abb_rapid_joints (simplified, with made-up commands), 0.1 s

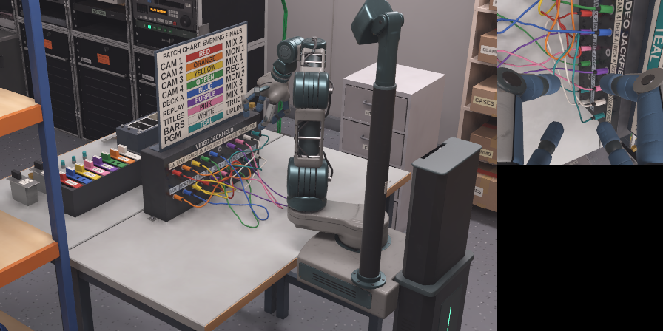R joints -22 77 -12 102 -56 64 43, 512 -97 1150, 43 1 -90, 66 -68 31, 68, tips 0 -43 157, 43 0 158, 0 43 158, -43 0 157. Torso joints 577. Base. Camera -863 1605 2016, 58 -69 -43, -77 -64 0
MoveAbsJ [-21.5,77.4,-11.6,102.5,-56.0,63.8,43.1], v10, fine, tool0;
g_MoveTo 67.5;
Set_thumb [0.0,-43.3,157.4];
Set_index [43.4,0.0,157.9];
Set_middle [0.0,43.2,157.6];
Set_ring [-42.7,0.0,157.4];
Set_torso [577.3];
Set_base [0.0,0.0,0.0];

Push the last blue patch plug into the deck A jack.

MoveAbsJ [-21.0,76.9,-11.0,101.4,-56.9,64.7,44.1], v50, fine, tool0;
g_MoveTo 67.3;
Set_index [43.6,0.0,157.8];
Set_middle [0.0,43.3,157.9];
Set_ring [-42.8,0.0,157.3];
Set_base [0.2,0.0,0.0];
